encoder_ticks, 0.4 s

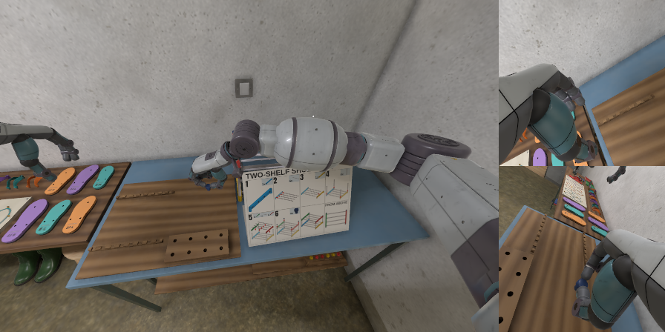R joints 91 37 -84 114 73 -49 4, 590 89 208, 4 10 -99, 28 95 11, 4, tips 24 41 133, 27 75 135, 9 55 79. L joints 84 88 -60 113 -104 63 -151, 618 510 335, -3 -2 -100, -100 -1 3, 70, tips 21 -13 153, 30 -103 154, 6 -103 155. Torso joints 514. Base. Head -7 43. Camera 174 -10 690, 72 -9 -69, -12 -99 0
3088,2468,1094,3349,2880,1492,2089,4,24,41,133,27,75,135,9,55,79,3001,3052,1360,3338,865,2761,332,70,21,-13,153,30,-103,154,6,-103,155,514,0,0,2048,1969,2543

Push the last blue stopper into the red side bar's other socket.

3115,2513,1145,3258,3119,1445,1802,0,25,44,132,27,72,134,9,55,79,3001,3052,1360,3338,865,2761,332,70,22,-13,153,30,-103,154,6,-103,155,513,0,0,2048,1970,2543
